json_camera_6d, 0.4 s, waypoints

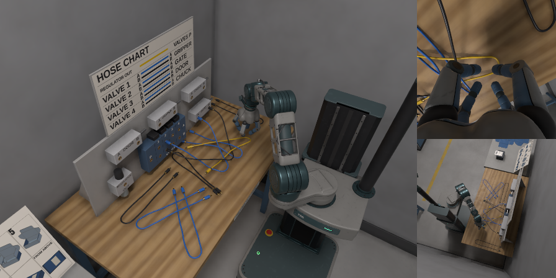R 187 -46 1588, -5 65 76, 91 35 -24, 39, tips 0 -29 157, 29 0 157, 0 29 158, -28 0 157. Base. Camera 1146, 1 -73 -69
{"arm": {"position": [0.187, -0.046, 1.588], "rotation": [0.420, -0.675, 0.607, 0.906, 0.349, -0.238], "gripper": 0.039, "thumb": [0.000, -0.029, 0.157], "index": [0.029, 0.000, 0.157], "middle": [0.000, 0.029, 0.158], "ring": [-0.028, 0.000, 0.157]}, "base": [0.000, 0.000, 0.000]}

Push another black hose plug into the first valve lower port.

{"arm": {"position": [0.192, 0.017, 1.615], "rotation": [0.144, -0.675, 0.723, 0.990, 0.108, -0.096], "gripper": 0.039, "thumb": [0.000, -0.029, 0.157], "index": [0.029, 0.000, 0.157], "middle": [0.000, 0.029, 0.158], "ring": [-0.029, 0.000, 0.158]}, "base": [0.000, 0.000, 0.000]}
